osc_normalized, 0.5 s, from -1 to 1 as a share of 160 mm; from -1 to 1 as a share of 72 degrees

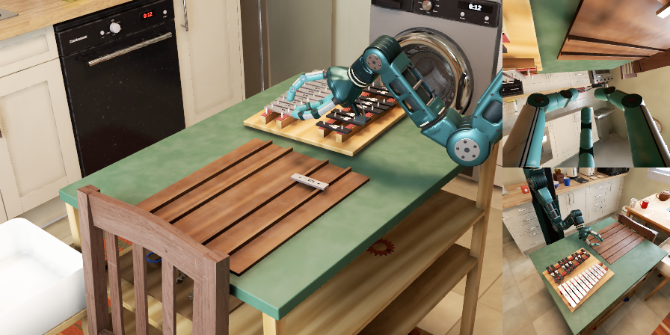R 467 367 131, 44 78 -44, -50 62 60, 30, tips 0 -23 153, 20 12 153, -20 12 153. Base. Camera -891 1003 802, 82 -31 -48, -38 -92 -5

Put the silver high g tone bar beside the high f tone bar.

[-0.336, 0.020, -0.145, -0.518, -0.263, 0.436, 0.58, 0.000, 0.000, 0.000, 0.000, 0.000, 0.000, 0.000, 0.000, 0.000, 0.000, 0.000, 0.000]
